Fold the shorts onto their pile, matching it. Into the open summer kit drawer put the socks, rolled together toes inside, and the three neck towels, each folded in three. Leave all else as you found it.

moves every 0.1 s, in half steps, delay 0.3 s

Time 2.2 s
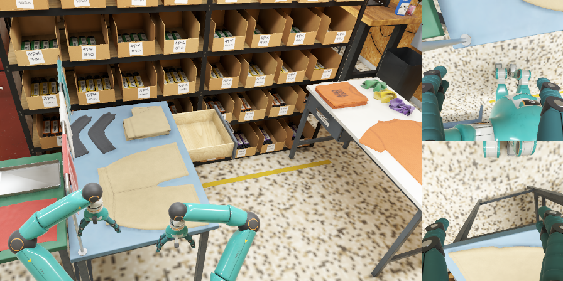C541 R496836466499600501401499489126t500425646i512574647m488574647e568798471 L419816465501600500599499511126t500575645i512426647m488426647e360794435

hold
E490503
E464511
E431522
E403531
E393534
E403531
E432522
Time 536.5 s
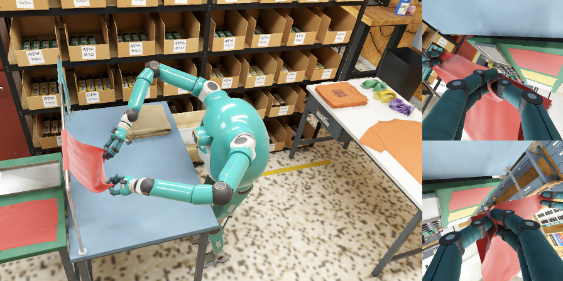C541 R405806568461548421571461441000t500492646i512505649m488502646e448752679 L420807522422548542477539411000t500504645i512500646m488494647e536767481

R532428511502500494500 L535426510504502495500
R526426509501500496500 L529424508
R525424507501500496500 L525420507501500496500
R523424508 L523418506
R523422508 L523420506
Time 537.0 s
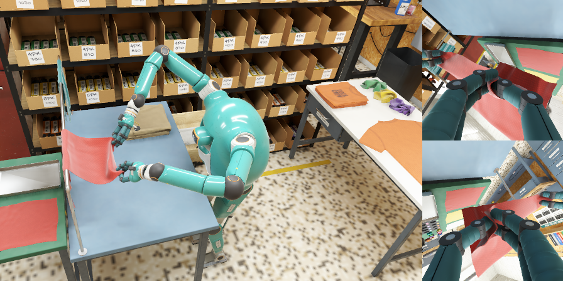C541 R417786571465551421569457442000t500493646i512505649m488502646e462723679 L431786525426551544478544413000t500504645i512500646m488494647e547754480

R523422508501502498500e586426471 L525422507501500498500e517470506
R523426508e568450492 L523426508e514470507
R520432509503500499500e547470510 L521428507501500498500
R520432509e538478520 L521430507
R520426509501500498500e536482525 L521424507
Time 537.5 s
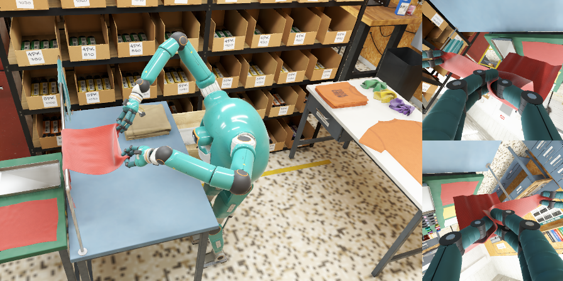C541 R423765573466552422568456441000t500493646i512505649m488502646e483703673 L438765527427552545479544413000t500504645i512500646m488494647e551747481

R519422507500500500500e523492531 L518422504499500502500
R509422505499502504500e507502534 L509422503499500504500
R501418503497502509500e501504532 L501418503497500508500
R497420503497500509500e499506527 L499420504497500509500
R497422503497500509500e497506520 L499420502498498512500
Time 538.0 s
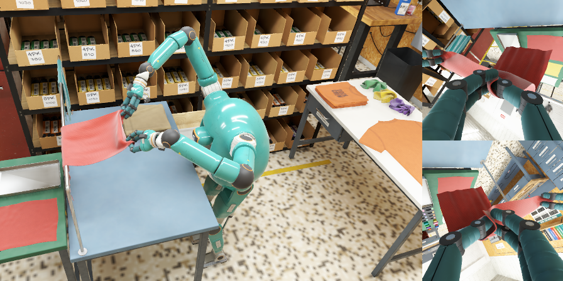C541 R428745575466552422569457441000t500493646i512505649m488502646e490699680 L443745529427552545478544413000t500504645i512500646m488494647e552741483

R499420502497500509500e499504515 L502420501499498510500
R502418501497500509500e505500510 L502416501497500509500
R501420503497500509500e499502508 L502418501497500509500
R501420504496500511500e493506508 L499420502496500511500
R499420504496500511500e492508506 L499420504495500513500
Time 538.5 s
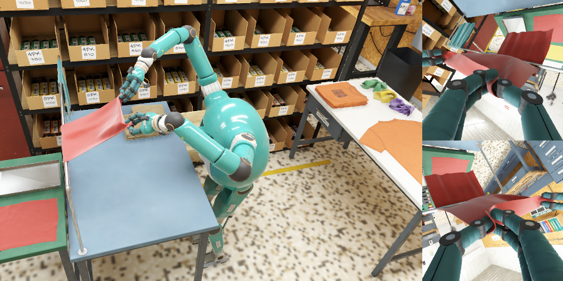C541 R428723575461547420572462442000t500493646i512505649m488502646e490700685 L443723530423546543474539412000t500503645i512500646m488494647e549735487

R498422506495500513500e489508502 L498422506495498513500
R500418506495500515500e488508504 L500418506495498515500
R499418508495500515500e487506500 L500418506495500515500
R497422508495500515500e486506493 L497422508497500516500
R501424509495500515500e485508495 L500422511497498516500
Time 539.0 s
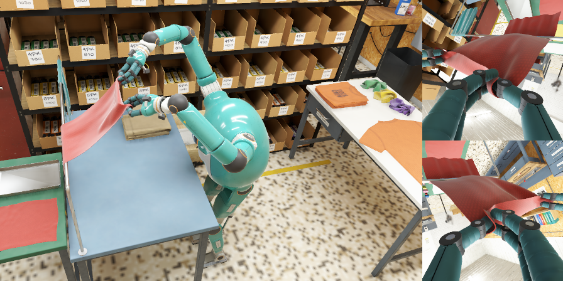C541 R428701577457539419576468444000t500493646i512505649m488502646e488702686 L442701531418539541470533410000t500503645i512500646m488494647e544728492

R506426513495500515500e488508498 L508424513495498515500
R516424520494500517500e494506506 L518424521494500517500
R524428528493500519500e498504512 L524428528493500519500
R522446522495500515500e500504513 L522448521497500516500
R509478510e498504506 L509480510
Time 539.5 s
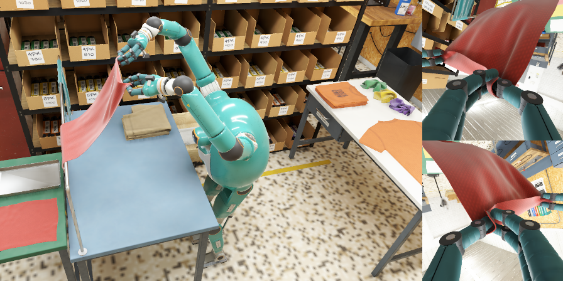C541 R429680580452529417580477445000t500493646i512505649m488502646e484704685 L444680534413529540466524409000t500503645i512500646m488494647e541721499

hold
hold
hold
hold
hold
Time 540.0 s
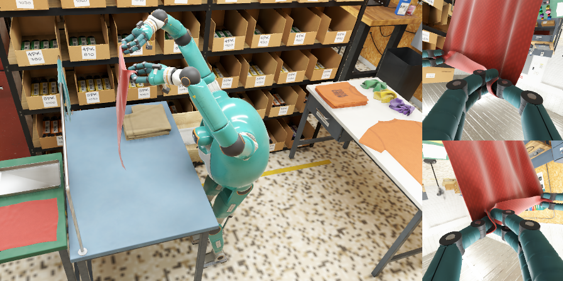C541 R431673583450524417582481446000t500493646i512505649m488502646e484704686 L446673537411524540464521409000t500503645i512500646m488494647e542719500

hold
hold
hold
hold
R501500503
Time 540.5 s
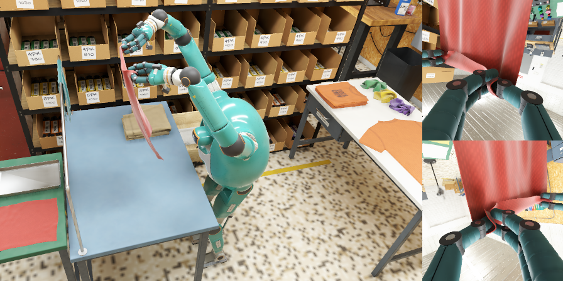C541 R432673583450524417582481446000t500493646i512505649m488502646e484704687 L446673537411524540464521409000t500503645i512500646m488494647e542719500

hold
hold
hold
hold
hold
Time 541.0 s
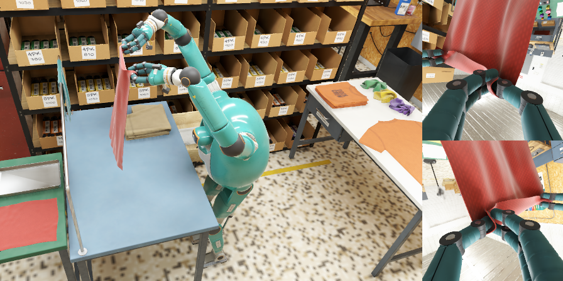C541 R432673583450524417582481446000t500493646i512505649m488502646e484704687 L446673537411524540464521409000t500503645i512500646m488494647e542719500

hold
hold
hold
hold
hold
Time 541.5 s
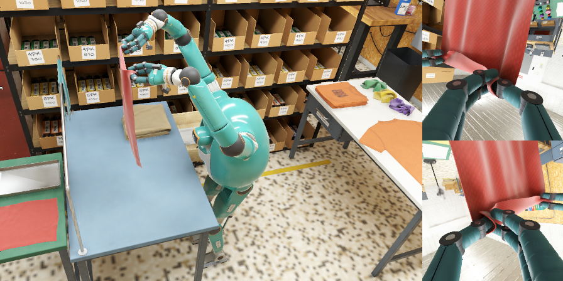C541 R432673583450524417582481446000t500493646i512505649m488502646e484704687 L446673537411524540464521409000t500503645i512500646m488494647e542719500

hold
hold
hold
hold
hold
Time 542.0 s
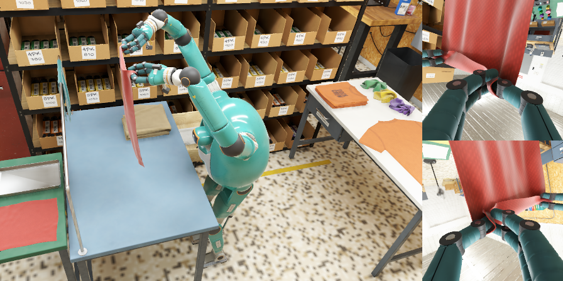C541 R432673583450524417582481446000t500493646i512505649m488502646e484704687 L446673537411524540464521409000t500503645i512500646m488494647e542719500

hold
hold
hold
hold
hold
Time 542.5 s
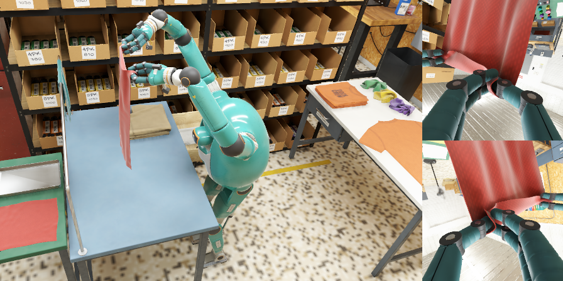C541 R432673583450524417582481446000t500493646i512505649m488502646e484704687 L446673537411524540464521409000t500503645i512500646m488494647e542719500

hold
hold
hold
hold
hold
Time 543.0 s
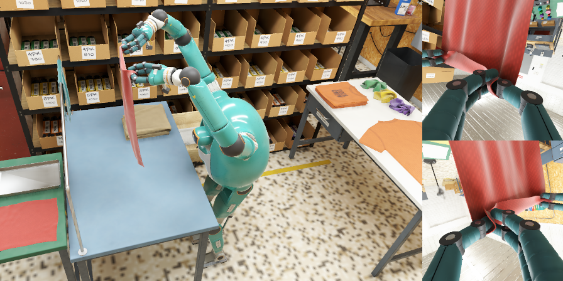C541 R432673583450524417582481446000t500493646i512505649m488502646e484704687 L446673537411524540464521409000t500503645i512500646m488494647e542719500

hold
hold
hold
hold
hold
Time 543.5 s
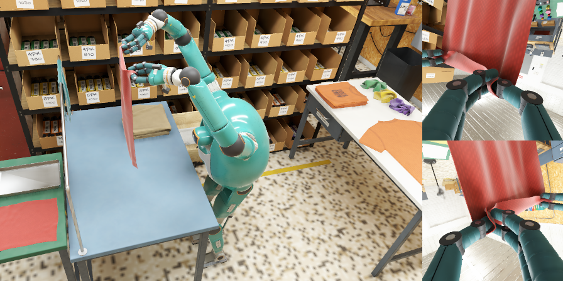C541 R432673583450524417582481446000t500493646i512505649m488502646e484704687 L446673537411524540464521409000t500503645i512500646m488494647e542719500

hold
hold
hold
hold
hold
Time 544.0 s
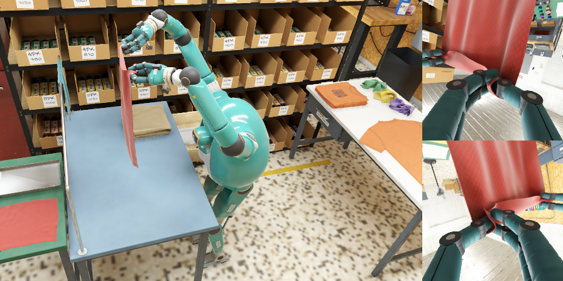C541 R432673583450524417582481446000t500493646i512505649m488502646e484704687 L446673537411524540464521409000t500503645i512500646m488494647e542719500

hold
hold
hold
hold
hold
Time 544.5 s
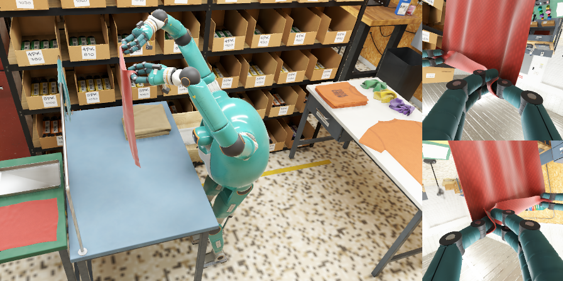C541 R432673583450524417582481446000t500493646i512505649m488502646e484704687 L446673537411524540464521409000t500503645i512500646m488494647e542719500

hold
hold
hold
hold
hold
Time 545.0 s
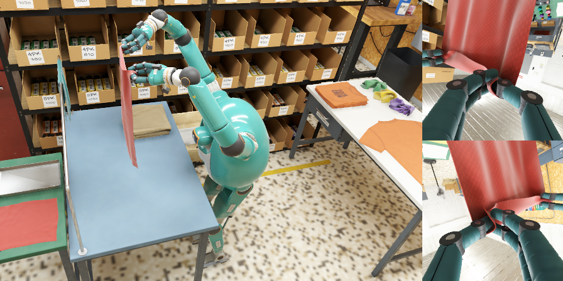C541 R432673583450524417582481446000t500493646i512505649m488502646e484704687 L446673537411524540464521409000t500503645i512500646m488494647e542719500

hold
hold
hold
hold
hold
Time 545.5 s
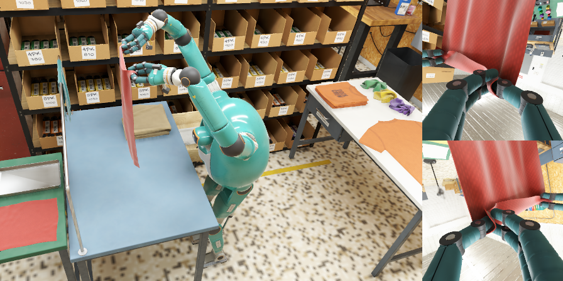C541 R432673583450524417582481446000t500493646i512505649m488502646e484704687 L446673537411524540464521409000t500503645i512500646m488494647e542719500

hold
hold
hold
hold
hold
hold
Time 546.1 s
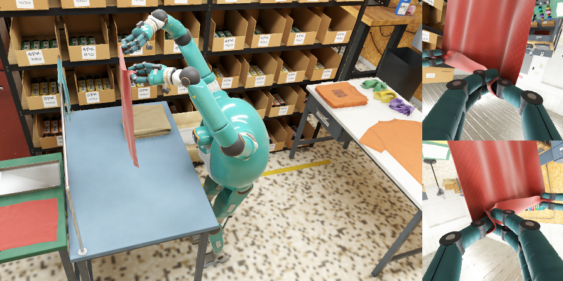C541 R432673583450524417582481446000t500493646i512505649m488502646e484704687 L446673537411524540464521409000t500503645i512500646m488494647e542719500

hold
hold
hold
hold
hold
hold
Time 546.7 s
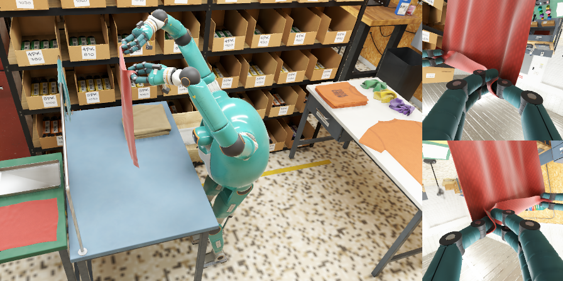C541 R432673583450524417582481446000t500493646i512505649m488502646e484704687 L446673537411524540464521409000t500503645i512500646m488494647e542719500

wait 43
R477524500499500497500e480516503 L477524500499498497500
R455550501500500494500e464528506 L456548499499498496500
R440564502503502492500e462530506 L441564498502500494500
R444554502502500494500e471524505 L445556500502500494500
R447558500502500494500 L448558499502500494500
R447560500502500494500 L447560500502500494500
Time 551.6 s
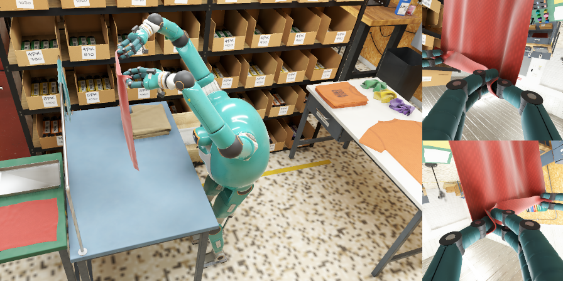C541 R424682583451526417581478445000t500493646i512505649m488502646e478709688 L439682537412526540465522409000t500503645i512500646m488494647e538722499

R446558502502500494500 L445560500502498494500
R444560502500500494500 L445560500502498494500
R446560502500500494500 L447558500502500494500
R447560500502500494500 L447558500
R447558500502500494500 L447558500501500496500e470516506
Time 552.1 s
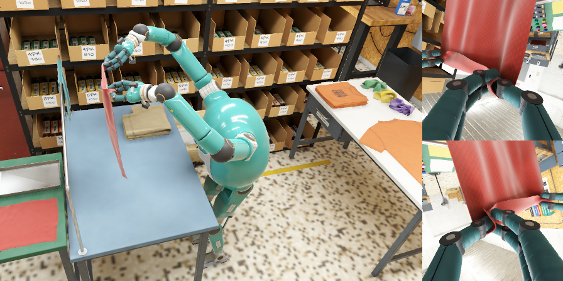C541 R411696583452530417580475445000t500493646i512505649m488502646e472714688 L425696537413530539467525409000t500503645i512500646m488494647e532726499

R447560500502500494500 L446560498500498494500
R446558502502500494500 L447558500500498494500
R446558502502500494500 L447560500502500494500
R448560503502500494500 L449562501502500494500
R452564504502500494500 L453564502502500494500
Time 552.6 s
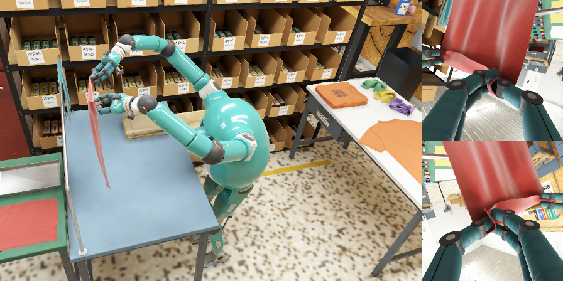C541 R395714583455534418578471445000t500493646i512505649m488502646e463724686 L409714538415534540469528409000t500503645i512500646m488494647e522732501

R456566506502500494500 L456564506502500494500e473522512
R457566508502502494500 L458566506502498494500
R459568509 L459568509502498494500
R459568509499500496500 L459568507502500494500
R465570509501500492500 L464568506502500494500
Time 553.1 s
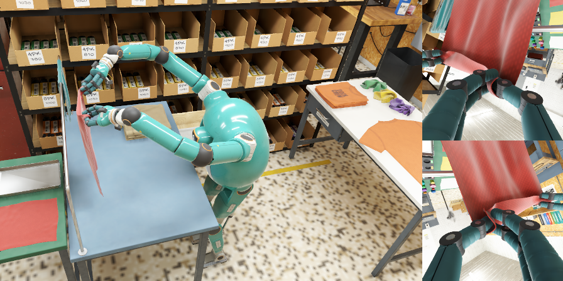C541 R382731585456538419576468444000t500493646i512505649m488502646e456733683 L396731539417538540471531410000t500503645i512500646m488494647e513739504

R474570508503500492500 L474570508502500494500
R493570508503500491500 L495572507501500490500e498520493
R510568508504500489500 L513570505504500489500e509514482
R513542507503500492500 L514542503503500492500
R506516502
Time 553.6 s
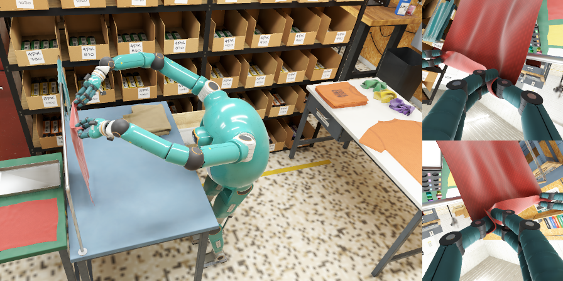C541 R374749587459541419575465444000t500493646i512505649m488502646e452741683 L388749541419542541472535410000t500503645i512500646m488494647e506747506

hold
R500502500
hold
hold
R519518507502500494500 L520518505502500494500
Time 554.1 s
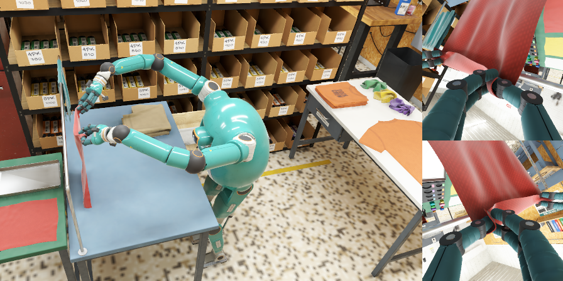C541 R375756587461544420573462443000t500493645i512505649m488502646e452743685 L390756542421545542474537411000t500503645i512500646m488494647e508749504

R538538513503500491500 L538538511503500491500
R547546518504500489500 L546548514506500489500
R547544517502500488500 L546546514506500489500
R545546516502500488500 L544548513504500489500t500476485
R543546515504500489500e515492529 L546546514505500487500
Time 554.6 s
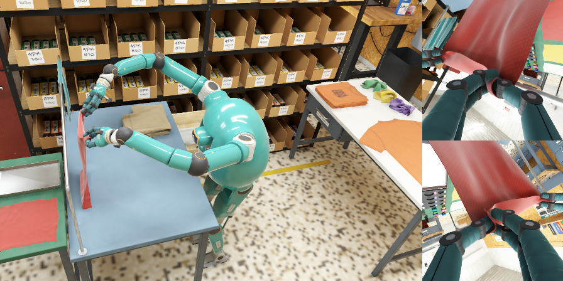C541 R382763589463548420571459443000t500493645i512505649m488502646e454743691 L397763544423548543476540412000t500503645i512500646m488494647e512749499

R545546516504498489500 L546546514505502487500
R547544517504498489500 L546544514504502489500e526498481
R545550518505500487500t500526484 L546550514504500489500e526500481
R543544515502500488500 L543544515506500489500e525500483
R543542515502498488500 L546542514506502489500
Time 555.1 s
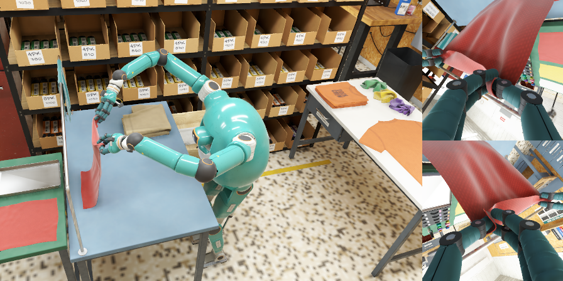C541 R395776594469554422567454442000t500493645i512505649m488502646e457742699 L409776547429554545480546413000t500502644i512500646m488494648e520750493

R545548516504498489500 L546548514505502487500
R545546516504500489500 L545548516504500489500
R546544514504500489500 L543546515504500489500
R545546516504498489500 L544546513504502489500
R545546516504498489500 L546546514504502489500
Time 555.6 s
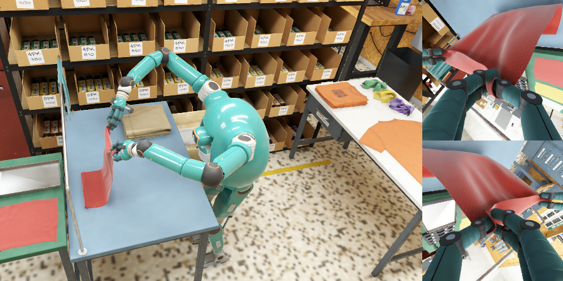C541 R407788597475559423562448441000t500493645i512505649m488502646e460743705 L421788552435559548485552416000t500502644i512500646m488494648e526751489

R545546516504500489500 L546546514504500489500e518498491
R545546516502500488500 L544544513504500489500
R545546516502498488500 L545544516507502487500
R543546515505498487500 L545546516507502487500
R544544513504500489500 L544546513504500489500
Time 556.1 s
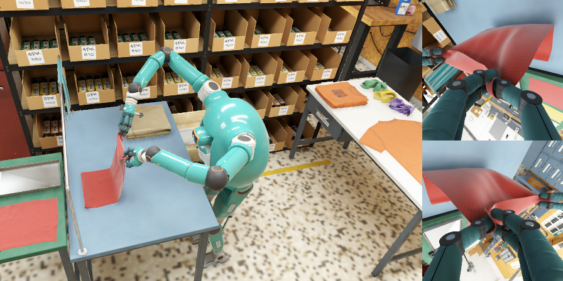C541 R418799601481563425557444439000t500493645i512505649m488502646e462744709 L432799555440563550489556418000t500502644i512500646m488494648e530752487

R545546516502500488500 L546548514504500489500
R547546517502498488500 L548548515506500489500
R545546516502498488500 L546546514506502489500e508504496
R543544515502500488500 L543546515506502489500e506504496
R545544516502500488500 L545546516506500489500
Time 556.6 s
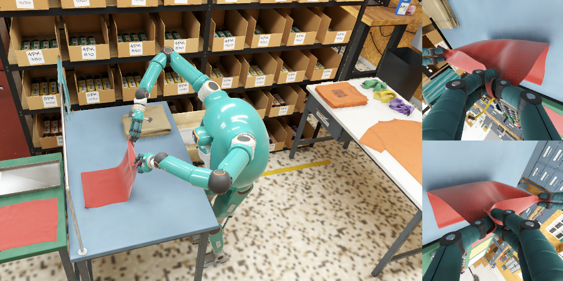C541 R431814606490567426551439439000t500493645i512505649m488502646e464746713 L446813560448566554496561421000t500501644i512499646m488494648e534755484

R545546516502500488500 L546546514506500489500
R545544516502500488500 L546544514506502489500
R546546514502498488500 L546546514507502487500
R544546513503498486500 L546546514504500489500
R545546516503500486500 L546546514504500489500
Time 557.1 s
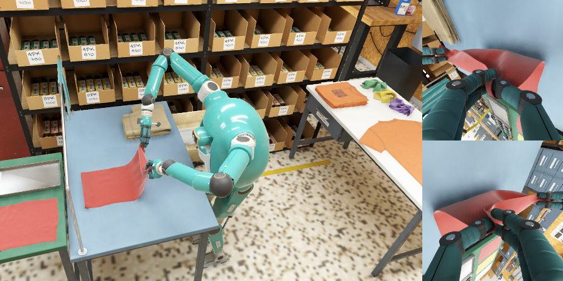C541 R444826610498569427544435438000t500493645i512505649m488502646e464749715 L458826564455568558501565424000t500501644i512499647m488494648e535757483

R545544516502500488500 L545546516506502489500
R545544516502498488500 L545548516506502489500
R545546516502498488500 L546546514506500489500e498518499
R546546514502500488500 L546546514506500489500e498518499
R544544513502500488500 L545546516506502489500
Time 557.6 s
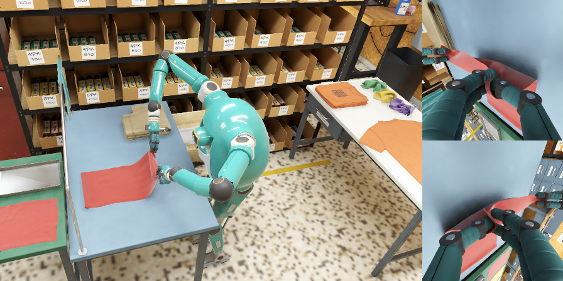C541 R456838614506570429537432437000t500493645i512505649m488502646e462753715 L471838568463569562507569428000t500501644i512498647m488494648e536763481

R545546516502500488500 L546548514507502487500
R545546516500500487500 L546546514506500489500
R547544517500500487500 L548544515505500491500
R547542517500500489500 L549542517505500491500
R549540517500498489500 L549542517507500492500
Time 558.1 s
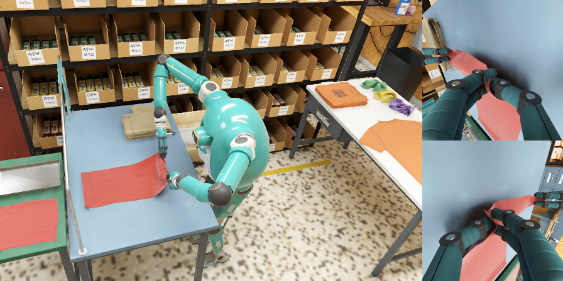C541 R469851618514569429529429436000t500493645i512505649m488502646e460760714 L483851572470569566514572432000t500501644i512498647m488494648e536770481

R546538514500498489500 L546540514507500492500
R528524510 L529524508i500521488
L509506503503502499500
L502500501
hold
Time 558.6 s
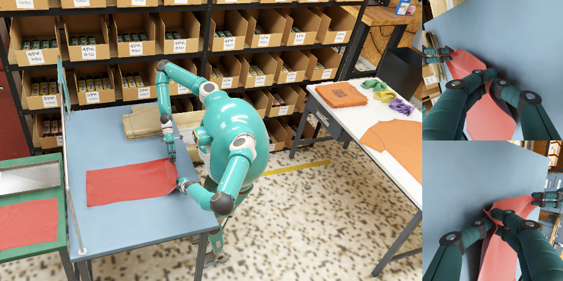C541 R480861621521567429523426437000t500493645i512505649m488502646e459768715 L495861575475567569519574435000t500500644i512498647m488494648e539780479

hold
R500500500 E500503
E500521
E500551
E500584
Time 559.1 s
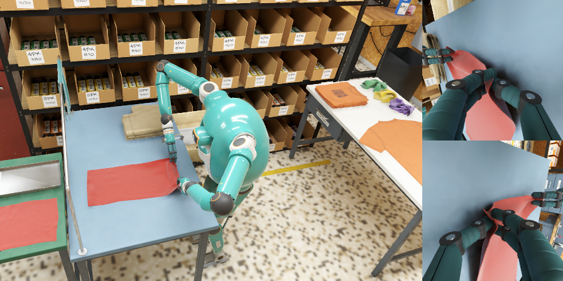C541 R480861622521567429523426437000t500493645i512505649m488502646e459768715 L495861576475567570518574436000t500501644i512498647m488494648e539780480

E500609
E500617
E500606
E500578
hold
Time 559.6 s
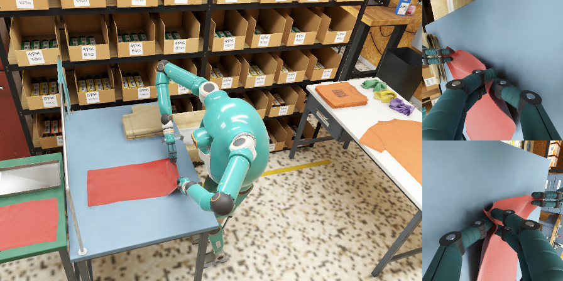C541 R480861621521568429523426437000t500493645i512505649m488502646e459768715 L495861575475567570518574436000t500501644i512498647m488494648e539780480

hold
hold
hold
hold
hold
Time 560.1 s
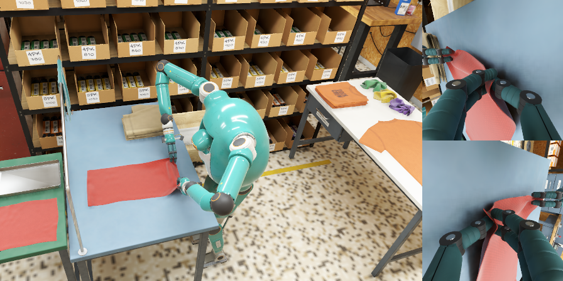C541 R480861621521568429523426437000t500493645i512505649m488502646e459768715 L495861575475567570518574436000t500501644i512499647m488494648e539780480

hold
hold
hold
hold
hold
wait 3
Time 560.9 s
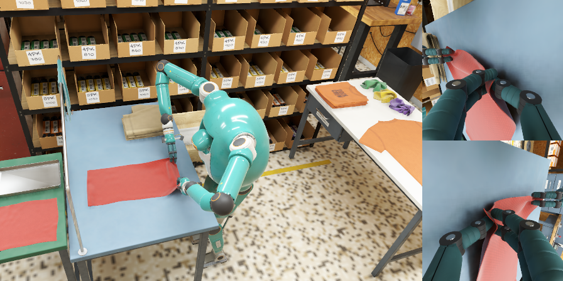C541 R480861621521568429523426437000t500493645i512505649m488502646e459768715 L495861575475567570518574436000t500501644i512499647m488494648e539780480

hold
hold
hold
hold
hold
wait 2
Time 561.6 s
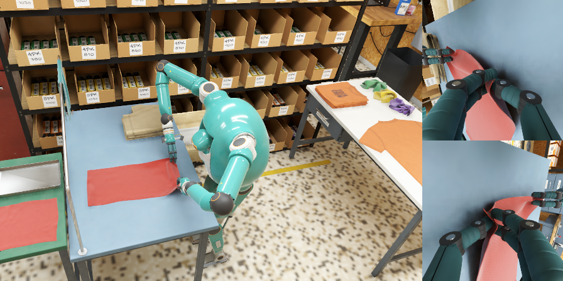C541 R480861621521568429523426437000t500493645i512505649m488502646e459768715 L495861575475567570518574436000t500501644i512499646m488494648e539780480

hold
hold
hold
hold
hold
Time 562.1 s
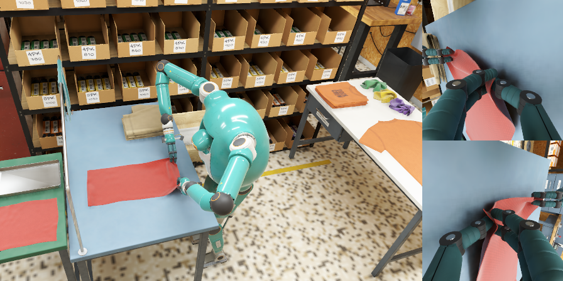C541 R480861622521568429523426437000t500493645i512505649m488502646e459768715 L495861576475567570518574436000t500501644i512499646m488494648e539780480

hold
hold
hold
hold
hold
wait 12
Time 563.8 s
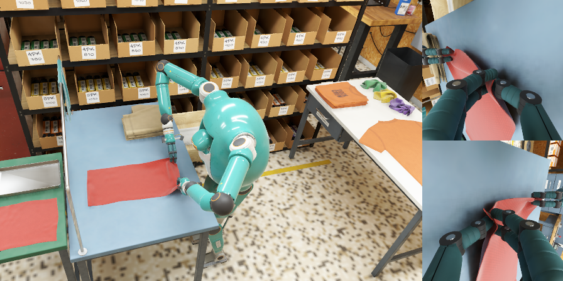C541 R480861621521568429523426437000t500493645i512505649m488502646e459768715 L495861576476567570518574436000t500501644i512500646m488494648e539780480

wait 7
R499500502t500518489i500482489m500489493 L501500498498500499500t500486491i500513492m500516491
R501498503500502500500t500501496i500499495m500505498 Lt500504498i500497497m500500496
Rt500488500i500512498m500516501 L503500499498500499500t500517501i500487499m500488499
R502498501t500485501i500515499m500518501 L503500497t500521502i500482500m500485499
R501498503t500483502i500516500m500516502 Lt500522503i500481501m500485500
